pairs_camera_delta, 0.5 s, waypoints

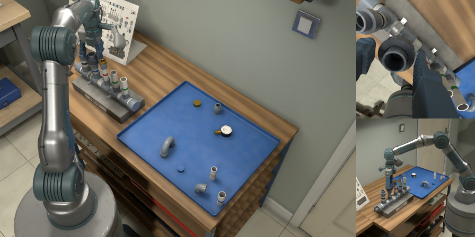R -336 -257 1486, -1 63 77, 97 19 -14, 62. Base. Camera 1209, 1 -63 -78

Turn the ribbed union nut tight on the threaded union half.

position x=-2 y=+5 z=+6 rotation rx=+0.2 ry=+0.0 rz=+0.0 | base forward=+0 left=+0 turn_left=+0.0
